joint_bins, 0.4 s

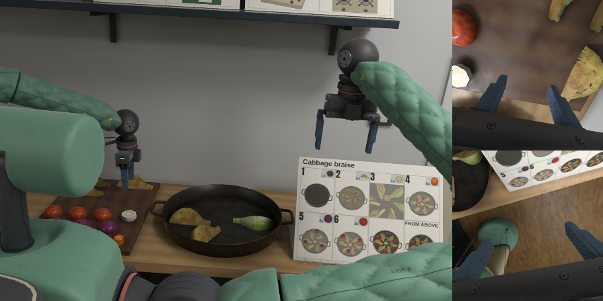R joints 163 77 -128 111 -64 116 -146, 529 -546 380, 0 0 -100, 0 -100 0, 110. L joints 125 24 -131 95 -58 65 145, 816 85 93, 0 -1 -100, 100 5 0, 62. Torso joints 535. Camera -409 -330 705, 93 6 -36, 9 -99 5

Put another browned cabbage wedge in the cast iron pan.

128 128 128 128 128 128 128 255 117 162 141 126 106 147 114 143 128
